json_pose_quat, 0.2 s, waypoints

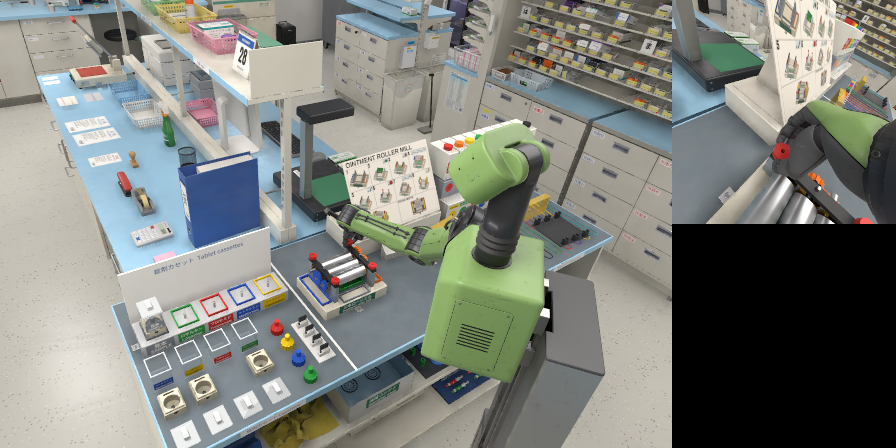R 472 -622 139, 22 -6 -97, -30 -95 -1, 23, tips 15 27 124, 24 66 125, 6 65 124, -10 43 56. Base. Camera 117 713 1209, 24 -78 -58, -94 -33 5
{"arm": {"position": [0.472, -0.622, 0.139], "rotation": [0.011, 0.982, -0.150, 0.114], "gripper": 0.023, "thumb": [0.015, 0.027, 0.124], "index": [0.024, 0.066, 0.125], "middle": [0.006, 0.065, 0.124], "ring": [-0.010, 0.043, 0.056]}, "base": [0.000, 0.000, 0.000]}

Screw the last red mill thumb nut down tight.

{"arm": {"position": [0.473, -0.621, 0.138], "rotation": [0.010, 0.982, -0.150, 0.115], "gripper": 0.030, "thumb": [0.016, 0.022, 0.124], "index": [0.024, 0.070, 0.125], "middle": [0.006, 0.071, 0.124], "ring": [-0.010, 0.042, 0.058]}}
